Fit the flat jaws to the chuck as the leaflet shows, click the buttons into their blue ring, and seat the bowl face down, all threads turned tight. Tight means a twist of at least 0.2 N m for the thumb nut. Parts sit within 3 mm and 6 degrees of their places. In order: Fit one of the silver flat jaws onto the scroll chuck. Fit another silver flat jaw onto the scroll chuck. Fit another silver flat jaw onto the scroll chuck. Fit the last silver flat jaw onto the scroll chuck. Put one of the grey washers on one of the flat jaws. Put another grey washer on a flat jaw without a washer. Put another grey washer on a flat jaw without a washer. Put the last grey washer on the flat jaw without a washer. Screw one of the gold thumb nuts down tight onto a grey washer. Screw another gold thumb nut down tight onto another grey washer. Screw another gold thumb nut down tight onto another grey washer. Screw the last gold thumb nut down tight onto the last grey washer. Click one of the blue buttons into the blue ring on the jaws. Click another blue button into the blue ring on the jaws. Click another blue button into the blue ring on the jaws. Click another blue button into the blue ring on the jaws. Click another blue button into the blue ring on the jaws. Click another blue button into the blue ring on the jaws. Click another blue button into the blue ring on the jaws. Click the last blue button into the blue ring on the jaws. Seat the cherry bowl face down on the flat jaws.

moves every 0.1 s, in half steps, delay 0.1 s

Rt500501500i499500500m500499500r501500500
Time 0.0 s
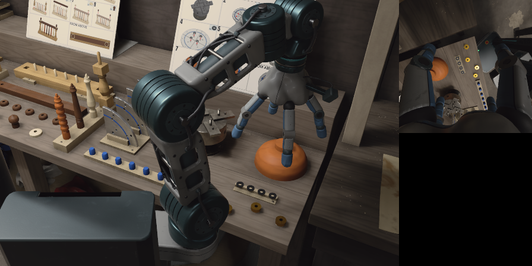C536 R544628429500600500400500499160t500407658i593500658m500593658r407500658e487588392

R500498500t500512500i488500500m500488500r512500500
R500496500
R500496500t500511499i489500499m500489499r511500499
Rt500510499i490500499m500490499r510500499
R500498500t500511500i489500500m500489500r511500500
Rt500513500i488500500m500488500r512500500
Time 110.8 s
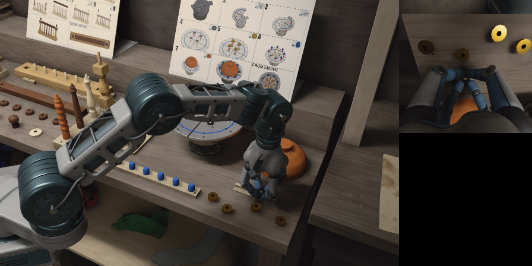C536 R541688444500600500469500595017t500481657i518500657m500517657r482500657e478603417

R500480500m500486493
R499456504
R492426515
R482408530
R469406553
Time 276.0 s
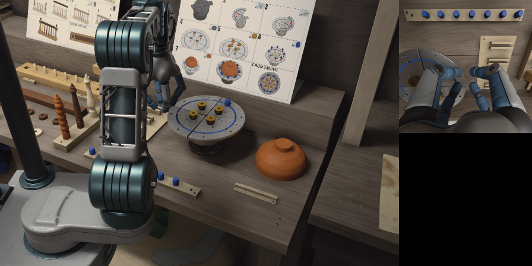C536 R470655499501600501469499595033t500474657i525500657m500526657r474500657e464578427

R389528470e470500484
R389532470
R391536470
R393542472
R399550473
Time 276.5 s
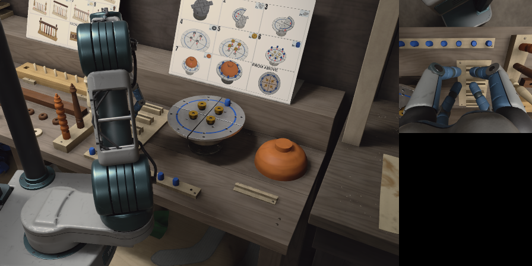C536 R441663491501600501469500595033t500474657i525500657m500526657r474500657e456577423

R407560474
R426564479
R455564486
R479558493
R494550497
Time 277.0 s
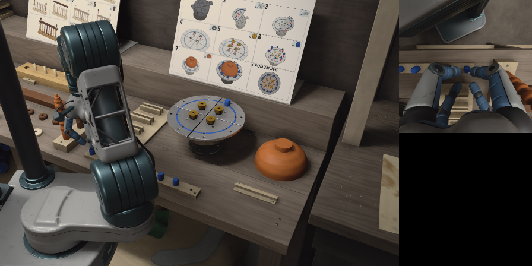C536 R420678485501600500469500595033t500474657i525500657m500526657r474500657e448579428

R498532500
R502514500
hold
hold
R500500500
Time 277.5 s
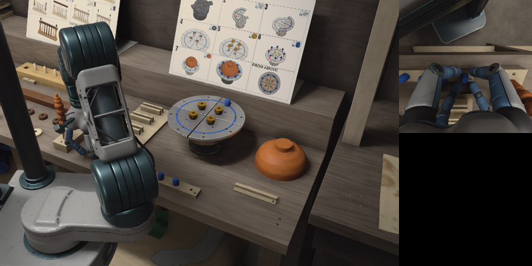C536 R419686485500600500469500595033t500474657i525500657m500526657r474500657e446581431

Rt500504500i495500500m500496500r504500500
hold
Rt500504500i495500500m500496500r504500500
Rt500504500i495500500m500496500r505500500
Rt500504500i495500500m500496500
Rt500504500i495500500m500496500r505500500
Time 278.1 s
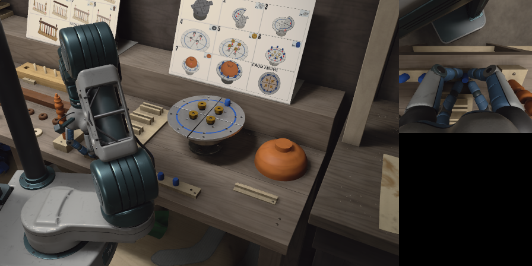C536 R419686485500600500469500595022t500480657i519500658m500521657r480500657e446581431

Rt500504500i495500500m500496500r505500500
Rt500504500i497500500m500496500r505500500
Rt500499500i500500499m500496500r500500499
Rt500501499i497500498m500499499r503500498
Rt500507496i488500494m500491495r511500494
Rt500513494i480500490m500484491r519500490
R500496500t500515492i476500486m500479488r524500487
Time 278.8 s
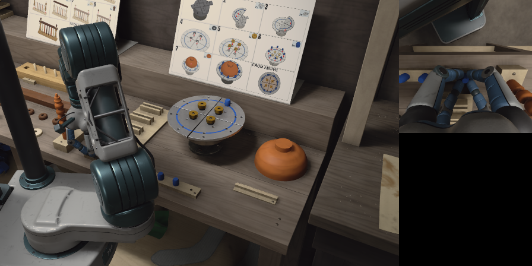C536 R419686485500600500469500595014t500483657i516500657m500516657r483500657e446581430

R502480500i477500487
R508460503
R534442514
R565436526
R590440536
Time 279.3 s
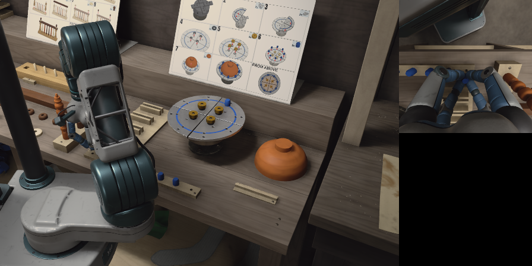C536 R422678486500600501469499595012t500484656i515500657m500515656r484500657e449579428

R602446541498500500500
R607452544
R609456544
R609460544
R609462544
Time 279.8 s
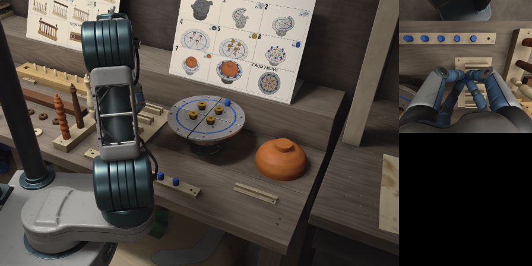C536 R448664497500600500469500595012t500484656i515500657m500515656r484500657e458578428

R609468546
R611470546
R611472544504500499500
R611474544506500497500
R613480545508500497500
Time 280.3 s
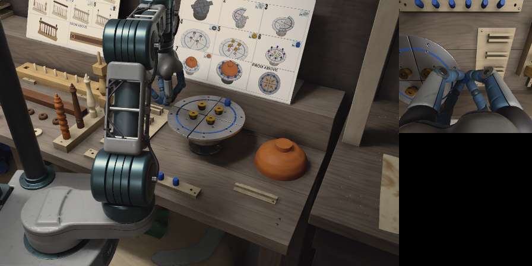C536 R477655509499600500469499595012t500484656i515500657m500515656r484500657e467581438

R611488546508500497500
R602502541502500498500
R582514535494500499500
R549528524
R519534512496500499500
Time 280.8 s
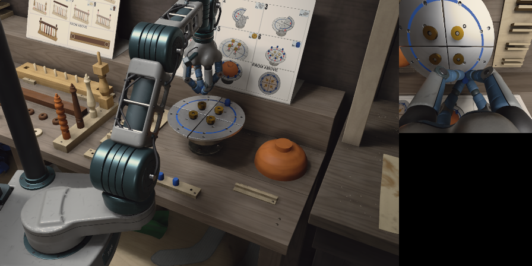C536 R504654520500600502468498595012t500484656i515500657m500515656r484500657e478589451

R502522500
hold
hold
hold
hold
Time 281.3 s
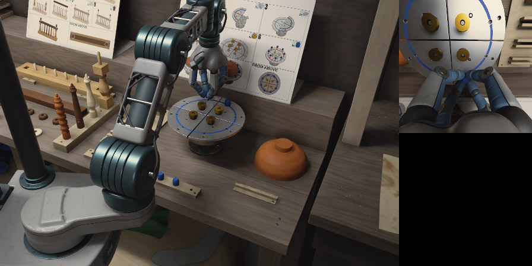C536 R506658521500600500468500595012t500484656i515500657m500515656r484500657e479592454

hold
R498502500
R498506498500502500500
R498510498
R500510500
R500510500
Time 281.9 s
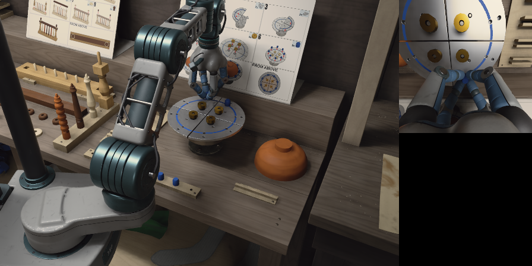C536 R506659521500600500469500595012t500484656i515500657m500515656r484500657e479592454

R500512500
hold
R500500500
R500498500
hold
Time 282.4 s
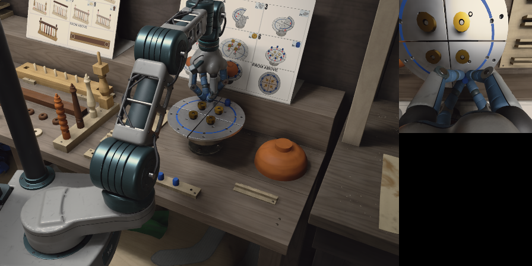C536 R506661521500600500469500595012t500484656i515500657m500515656r484500657e479592454

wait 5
R500496500t500507497i488499494m500489494r512499494
Rt500501500i499500500m500501500r500500499
Rt500498500i502500500m500502500r498500500
Rt500496500i504500500m500504500r496500500
Rt500492499i510500499m500507500r493500500
R500500498t500492500m500507500r493500500
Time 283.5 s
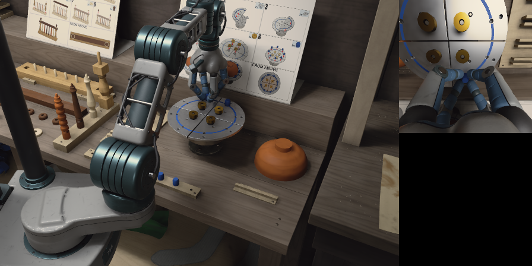C536 R506660521500600500469500595019t500481657i518500658m500518657r481500657e479592454

Rt500495501i506500500
hold
hold
Rm500501501
R500490498
R500472498
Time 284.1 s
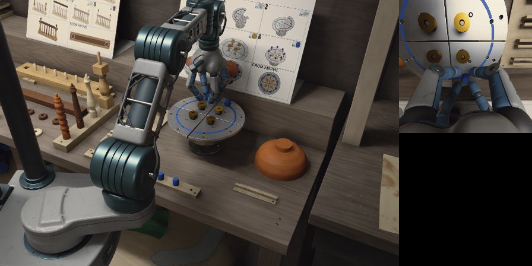C536 R506660521500600500469500595032t500474658i526500658m500525657r474500657e479592454

R494456483504500497500
R484450454515500494500
R474456420519500492500
R467468397517500494500
R461486392
